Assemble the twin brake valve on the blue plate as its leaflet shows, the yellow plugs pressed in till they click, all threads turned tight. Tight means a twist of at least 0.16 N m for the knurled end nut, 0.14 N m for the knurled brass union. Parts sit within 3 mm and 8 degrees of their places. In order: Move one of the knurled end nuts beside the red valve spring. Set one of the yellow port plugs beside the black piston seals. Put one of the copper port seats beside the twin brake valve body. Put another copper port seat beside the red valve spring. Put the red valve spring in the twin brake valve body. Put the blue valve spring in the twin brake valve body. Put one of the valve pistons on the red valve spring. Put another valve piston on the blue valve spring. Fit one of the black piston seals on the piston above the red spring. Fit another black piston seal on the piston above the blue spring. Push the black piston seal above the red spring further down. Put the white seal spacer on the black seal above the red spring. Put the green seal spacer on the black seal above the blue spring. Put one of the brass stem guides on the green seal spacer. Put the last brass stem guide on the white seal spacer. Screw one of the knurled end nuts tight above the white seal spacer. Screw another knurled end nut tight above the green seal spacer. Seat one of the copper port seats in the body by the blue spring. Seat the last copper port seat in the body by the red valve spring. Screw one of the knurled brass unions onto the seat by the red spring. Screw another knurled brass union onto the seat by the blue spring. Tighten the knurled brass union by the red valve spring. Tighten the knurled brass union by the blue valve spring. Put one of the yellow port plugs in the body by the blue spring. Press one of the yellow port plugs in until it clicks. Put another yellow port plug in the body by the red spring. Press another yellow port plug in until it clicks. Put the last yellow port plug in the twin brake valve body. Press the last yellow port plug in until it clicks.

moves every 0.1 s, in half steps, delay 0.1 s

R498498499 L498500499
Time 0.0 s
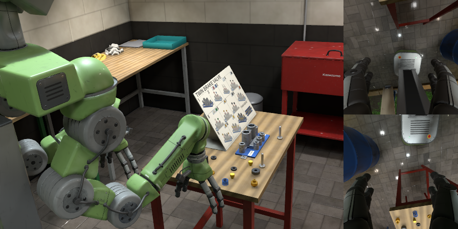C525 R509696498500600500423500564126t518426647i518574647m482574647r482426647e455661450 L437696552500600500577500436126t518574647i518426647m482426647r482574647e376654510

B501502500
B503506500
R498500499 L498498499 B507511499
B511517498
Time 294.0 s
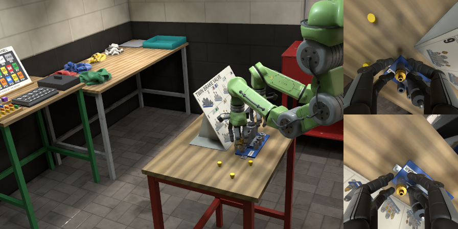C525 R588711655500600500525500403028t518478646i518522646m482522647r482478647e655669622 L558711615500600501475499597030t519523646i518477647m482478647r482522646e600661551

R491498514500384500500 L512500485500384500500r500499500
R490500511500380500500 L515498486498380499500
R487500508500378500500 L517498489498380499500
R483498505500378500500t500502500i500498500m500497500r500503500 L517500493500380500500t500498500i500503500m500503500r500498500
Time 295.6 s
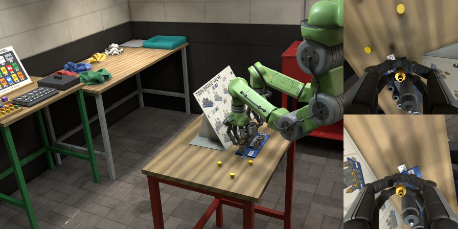C525 R588711656500600500554500416000t518492642i518503640m482518646r482483646e654667622 L559711613501600500446501584000t519509642i518496641m482482646r482517646e600663550

R504498489500566500500t500485504i500519506m500502500r500497500 L497498508502566501500t500514504i500482506m500497500r500503501
R499498497500510500500t500487504i500518506m500503500r500496500 L500498500502510501500i500484505m500496501r500503501
R495498507500448500500t500493502i500510503m500503500r500496500 L503498491500448500500m500497500r500503501
R495498513500402500500 L508500484500402500500t500501501i500497501r500502500
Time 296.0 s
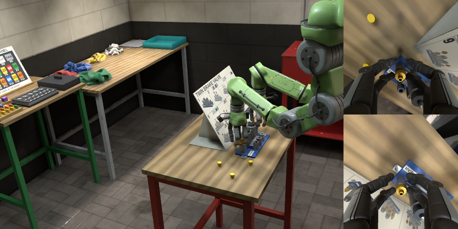C525 R588711655500600500524500403028t518478646i518521646m482521646r482480646e655669622 L558711615500600500476500597027t519522646i518479646m482479647r482520647e600661551

R493500513500382500500t500500501r500499500 L512500483500382500500m500500499r500501500
R490500511500380500500t500501500m500499500 L515500486500380500500
R487498508500380500500t500501500i500499500m500499500 L516498491500380500500
R484498503500380500500t500502500i500498500m500498500r500502500 L519498494500380500500t500496500i500504500m500502501r500497500
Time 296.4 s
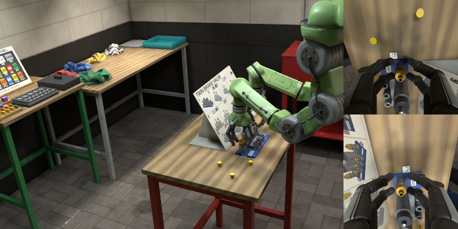C525 R586711658500600500589499455030t518477647i518523647m482522646r482478646e652666623 L560711612500600501411500545029t519523647i518478647m482479646r482522647e601665549

R484498498502380501500t500505500i500495500m500496500r500504500 L520500497498380499500t500494500i500506500m500504501r500495500
R484498497499388502500i500495500m500496500 L517500500498388499500t500494500i500506500r500495500
R492498497499434502500t500505500i500495500m500495500r500504500 L510498501500434500500t500496500i500505500m500506500r500498500
R500500500500490500500t500503499i500496499m500495499r500504499 L503500499500490500500t500493497i500511496m500512496r500489496
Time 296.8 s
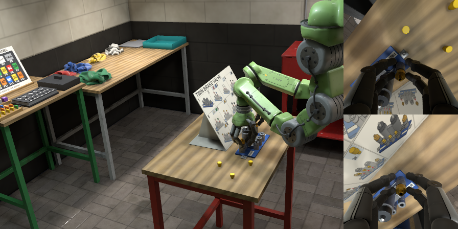C525 R582711658501600500594500535020t518482647i518518647m482520647r482480646e650662624 L564711611500600500406500465018t519516647i518483647m482480647r482519647e602668548

R508498501502552501500t500513494i500481491m500479491r500520492 L492500497500552500500t500486493i500521489m500524489r500477489
R517498500502598501500t500523488i500467481m500465480r500535481 L486500497500598500500t500501500i500499500m500505499r500495499
R520500498500618500500t500525485i500465476m500458473r500541474 L484498498500618500500m500505499
R519498494500620500500t500515491i500478486m500463478r500537478 L482498502500620500500m500506499r500495500
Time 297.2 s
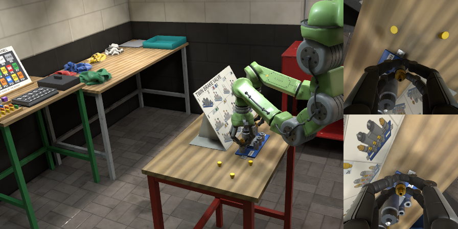C525 R584711659500600500599500490000t518493642i518503640m482517646r482482646e651663624 L562711611500600500401500510003t519511645i518492644m482481647r482518647e602668548

R517498489500620500500t500508495i500488493m500471485r500529486 L485498507500620500500m500508498r500493499
R513498488500620500500t500504497i500493496m500476489r500524489 L488498511500620500500t500504501i500494501m500504498r500497499
R510496484500622500500t500499500i500499500m500482493r500518493 L492500512500620500500t500507501i500492501m500501498r500501499
R508498484500612500500t500491502i500512504m500494498r500506498 L493500513502612501500r500502498
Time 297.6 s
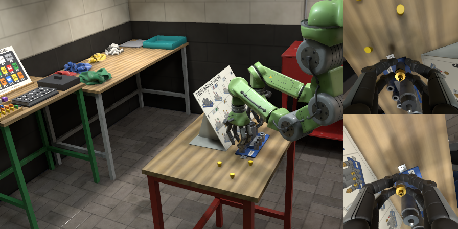C525 R588711656500600500554500416000t518492642i518503640m482518646r482483645e654667622 L559711613500600500446501584017t519517647i518484647m482481647r482519648e600664550

R503498491500566500500t500485504i500520506m500502500r500497501 L497498508502566501500i500496500
R501498498500510500500m500503501r500496501 L501498498500510500500m500501499r500501499
R498500506500448500500t500493502m500502500r500496501 L503498491500448500500m500500499
R496500511500402500500t500499501m500502500 L507500486500402500500
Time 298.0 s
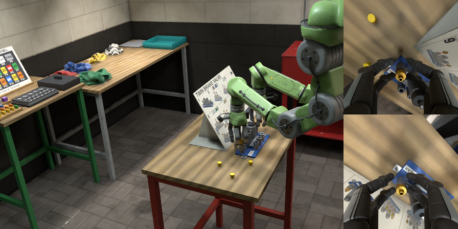C525 R588711655500600500524500403028t518477646i518521646m482521647r482480646e655669622 L558711615500600500476500597027t519522647i518479647m482480646r482521646e599662551

R491498514500382500500i500501501m500501500r500499500 L512500485500382500500
R488498511500380500500m500499500 L515500486500380500500m500499501r500501501
R487500508500380500500i500499500m500499500 L517498489500380500500
R486498504500380500500t500502500i500497500m500497500r500503500 L520498492500378500500t500496500i500503500m500501501r500499501
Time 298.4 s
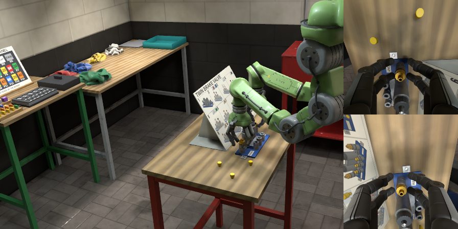C525 R586711658500600500589500455030t518477646i518523647m482522647r482478647e652666623 L560711612500600500411500545028t519522647i518478647m482479646r482522646e601665549

R483498500500378500500t500505500i500494500m500495500r500505500 L520500498500378500500t500494499i500505500m500504500r500495500
R484498497499388502500m500495500r500505500 L517500500500388500500t500494500i500505500m500505500r500494500
R492498497501434503500t500505500i500494500m500499500r500505500 L510498501500436500500t500499500i500502500m500501500r500497500
R501498498502492501500t500503499i500495498m500494498r500506498 L503500499498492499500t500492497i500511495m500513495r500488495
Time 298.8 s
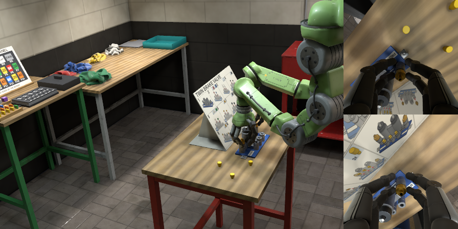C525 R582711658500600500594500535020t518482646i518518647m482520647r482481647e650662624 L564711611499600500406500465017t519516647i518483647m482480647r482519647e603669548

R509498499500554500500t500512495i500481491m500478491r500522491 L492500497500552500500t499484492i500523489m500526488r500475488
R517500500500598500500t500521489i500469482m500465481r500535481 L486498497500598500500t499480490i500528485m500532484r500468483
R520498498500616500500t500522488i500470481m500461477r500539477 L484498498500618500500t500488494i500518491m500530485r500471485
R519498494500620500500t500512493i500483490m500465481r500534481 L484498503500620500500t500495498i500507497m500522491r500479491
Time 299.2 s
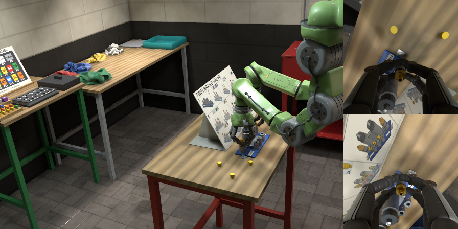C525 R584711659500600500599500490000t518492642i518503640m482517646r482483646e651664624 L562711611500600500401500511000t518506643i518496641m482482646r482517646e602668548

R517498489500622500500t500505497i500492496m500474488r500526488 L485496507500620500500t500503501i500497502m500512496r500489496
R515498486500620500500t500501499i500498499m500479491r500521491 L488496511500620500500t500506502i500492503m500507498r500494498e492476510
R510498484500620500500t500498500i500503501m500485494r500515494 L492498512502620501500t500508502i500490503m500505499r500496499e493478508
R508498484501612498500t500491502i500513504m500495498r500504498 L493498513502612501500t500510502i500488503m500501499r500500499e495482509
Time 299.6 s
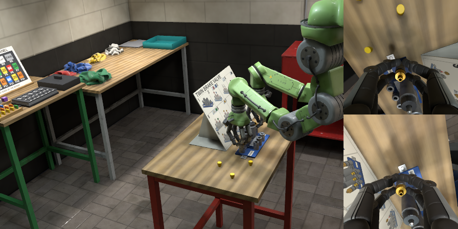C525 R588711656500600500554500416000t518491643i518503640m482518646r482483646e654667622 L559711613500600499446501584004t518511644i518491643m482481647r482518646e600663550

R504498489501566498500t500487504i500519506m500502500r500497500 L497498508502566501500t500510502i500489503m500498500r500503500e496490505
R501498498500508500500t500489503i500517505m500503500r500496500 L500498500502510501500i500492502
R498500506500448500500i500509503r500496500 L503500491500448500500m500498500r500502500
R496500511500404500500i500503501m500502500r500498500 L508500484500402500500t500501500i500499500m500499500
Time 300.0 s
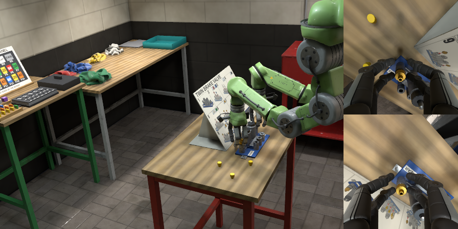C525 R588711655500600500525500403027t518478646i518521646m482521647r482479646e654669622 L558711615500600500476500597027t518522647i518479647m482479647r482521646e600661551

R491498514500382500500m500501500 L512498483500382500500t500499500
R487498512500380500500m500499500 L515498486500380500500t500499500
R487498508500380500500t500501501m500499500 L517500489500380500500
R486498504500380500500i500497500m500497500r500503500 L517500493500380500500t500498500i500503500m500503500r500498500
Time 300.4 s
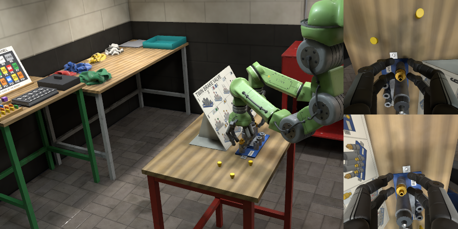C525 R586711658500600500589500455029t518477646i518522647m482522647r482478647e652666623 L560711612500600500411500545027t518521647i518479646m482478647r482522646e601665549

R484498498500380500500t500504500i500494500m500495500r500505500 L520500498500380500500t500495500i500505500m500505500r500496500
R484498497499388502500t500506500m500495500 L519500500501388498500m500505500r500496500
R492498499499434502500t500506500i500495500m500499500r500505500 L511498500501434498500t500496500i500504500m500499500r500496500
R500500500500490500500t500503499i500495498m500494498r500505498 L503498499498490499500t500497499i500506498m500507498r500494498
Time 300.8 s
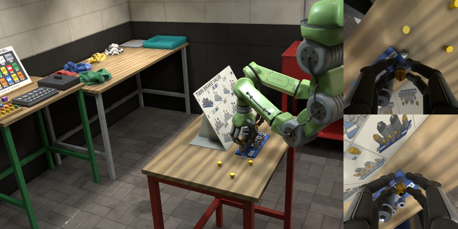C525 R582711658500600500594500535019t518482647i518517647m482519647r482481647e650662624 L564711612500600501406500465018t518517646i518483646m482480647r482519647e603668548

R509500499500552500500t500511495i500482492m500480492r500520492 L492500497498552499500t500488495i500519492m500522491r500480492
R517498500502598501500t500519490i500471484m500467484r500532484 L486500497500598500500t500479489i500530483m500535482r500467483
R520498498502618501500t500519490i500472484m500464481r500535481 L484498498502618501500t500480489i500527483m500537479r500465480
R519498494500620500500t500511494i500484491m500469484r500531484 L484498503502620501500t500489494i500516491m500532484r500471485
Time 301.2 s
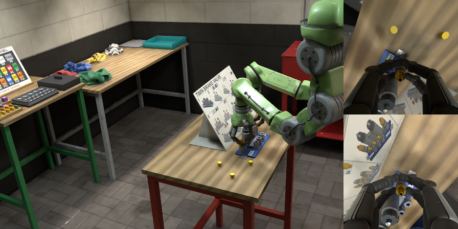C525 R584711659500600500599500490000t518492643i518503641m482517646r482483646e651664624 L562711611500600500401500511000t518507643i518497641m482482646r482517646e602667548

R517498489500620500500t500503498i500495497m500478490r500522490 L485498507500620500500t500496498i500506497m500523490r500479491
R514498486500620500500t500499499i500501500m500483493r500517493 L486498510499620502500t500500499i500501500m500518493r500484494
R510498484500622500500t500496500i500505501m500488495r500512495 L491498514501622503500t500504500i500496501m500513495r500489495
R508498484500614500500t500491502i500513504m500496498r500503498 L493498513502612501500t500510502i500487504m500504498r500497499
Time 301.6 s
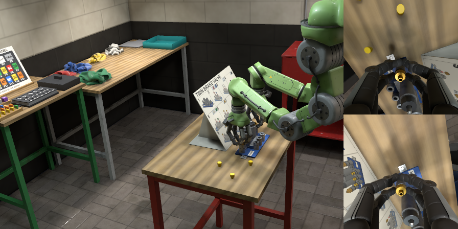C525 R588711657500600500554500416000t518490643i518504641m482518646r482482646e654667622 L558711613500600500446500584000t518509643i518496641m482482646r482517646e600663550

R504498489500570500500t500488504i500518506m500502500r500497500 L497498508500570500500t500513503i500482505m500498500r500503500
R500498494500526500500m500503500r500496500 L499498502500526500500t500510503i500485504m500497500r500503500
R501498498r500496501 Lm500497500r500503501
Rr500498500 Li500497501
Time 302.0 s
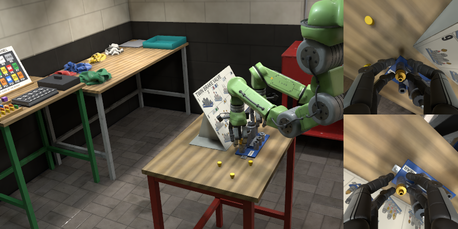C525 R588711655500600500513500401026t518478646i518520647m482521647r482479646e655670622 L558711615500600500486500599027t518522646i518479646m482479646r482521646e599661552

R503500499500498500500i500501500 Lr500501500
R503498499500494500500 L501498496500494500500
R500498500500482500500t500501500 L501498496500482500500t500499500i500501500
R497500508500442500500 L505500491500444500500m500501500
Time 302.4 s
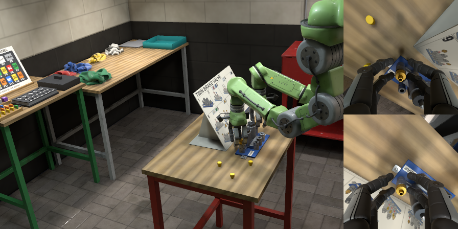C525 R588711655500600500517500401028t518478647i518522647m482522647r482478646e655670622 L558711615500600500483500599029t518522646i518478647m482478646r482522646e599661551

R495500513500402500500 L507500486500404500500
R492498512500384500500 L510500482500384500500
R488498511500382500500 L515498486500380500500
R487498508500380500500 L519498490500378500500
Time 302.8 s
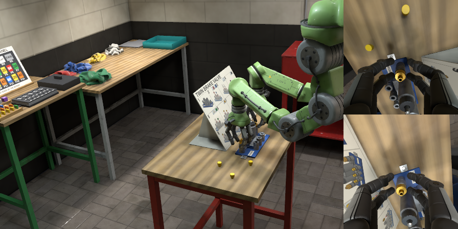C525 R586711658500600500577500436028t518479647i518522647m482522647r482478646e653667623 L559711612500600500423500564028t518521646i518478647m482479646r482522646e601664550

R486498504500378500500t500503500i500497500m500497500r500502500 L519500494500380500500t500498500i500503500m500502500r500498500
R484498498500380500500t500505500i500495500m500495500r500504500 L518500498500380500500t500496500i500505500m500504500r500496500
R484498497499390502500t500505500i500495500 L517500500500388500500t500496500i500505500m500504500r500496500
R490498499499434502500t500504500i500495500m500498500r500504500 L511498500500434500500t500496500i500505500m500499500r500496500
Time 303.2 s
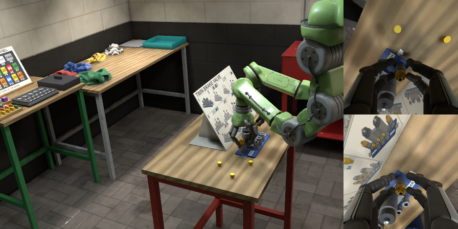C525 R583711658501600500598499519021t518482647i518519647m482520647r482480646e650663624 L563711611500600500402500480021t518519646i518482647m482480647r482520646e602668548

R500498500501490503500t500503499i500495498m500495498r500504499 L503498499498492499500t500501500i500501500m500502500r500499500
R511500500502552501500t500512495i500482492m500480492r500519493 L492500497498552499500t500493497i500513495m500515495r500487495
R517500500500598500500t500520490i500471484m500467483r500532484 L486500497500598500500t500481492i500527486m500531486r500471486
R518498498500618500500t500520489i500472483m500464480r500536480 L484498498500618500500t500472484i500538474m500543473r500458474
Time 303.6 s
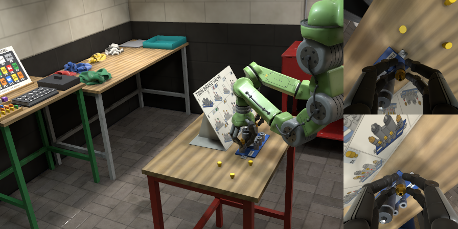C525 R583711659500600500599500512000t518492643i518506642m482518646r482482646e650663624 L563711611500600500401500488006t518513644i518491644m482481647r482518646e602668548

R519498494500622500500t500511494i500483491m500469484r500530484 L484498503500620500500i500529479m500544472r500458473
R517498489500620500500t500504498i500494497m500478491r500521491 L485498507502620501500t500486491i500520487m500536479r500465480
R514498486500620500500t500500499i500499499m500483493r500516493 L486498510502620501500t500490494i500515491m500532483r500469484
R510498484501622498500t500496500i500504501m500487495r500512496 L491498514500622500500t500496497i500507496m500525488r500477489
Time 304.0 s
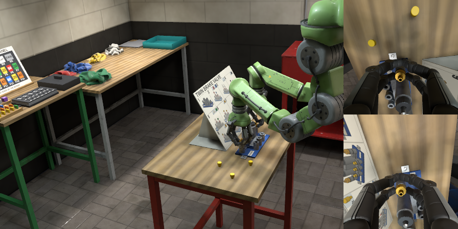C525 R587711657500600500571500430000t518492643i518504641m482518646r482482646e653667623 L559712613500600500429500570000t518508642i518498640m482482646r482517646e601665549

R508498484501612498500t500490502i500512504m500496499r500503499 L493498513500612500500t500507502i500491503m500509497r500492497
R503498491500566500500t500487503i500518505m500503500r500497500 L497498508502566501500t500515504i500479506m500498500r500503500
R501498498500510500500t500489503i500515504m500503500r500496500 L501498498502508501500t500514504i500479506m500496500r500504501
R498500506500448500500i500508502 L503498491500448500500i500486504r500504501
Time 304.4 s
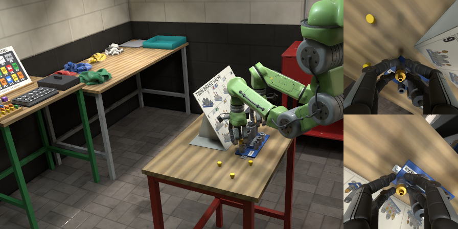C525 R588711655500600500517500402021t518481645i518517645m482521647r482480646e655670622 L558711615500600500483500598018t518519645i518485645m482480647r482519646e599662551

R496500511500402500500t500498501m500501500 L508498484500404500500i500495501m500498500
R492498512500382500500 L512500483500382500500t501500500i500499500m500499500r500501500
R488498511500380500500t500501500 L515500486500380500500t500499500i500501500
R487500508500380500500i500499500 L516500491500380500500r500499500
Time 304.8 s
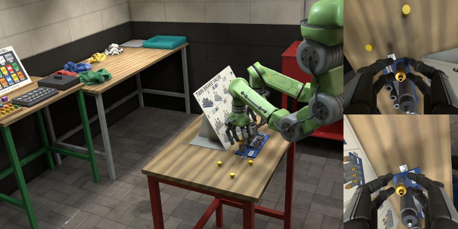C525 R586711657500600500577500436029t518477647i518522647m482522646r482478646e653667622 L559711612500600500423500564031t519523646i518477647m482478646r482522647e601664549

R485500505500380500500t500503500i500497500m500497500r500502500 L519500494500380500500t500499500i500502500m500502500r500497500
R483498500500380500500t500505500i500495500m500495500r500504500 L520500497500378500500t500496500i500505500m500505500r500495500
R484498497499388502500i500495500 L517498500500388500500t500496500i500505500r500495500
R492498497499434502500t500505500i500495500m500500499r500504500 L511498500501434498500t500496500i500505500m500501500r500495500
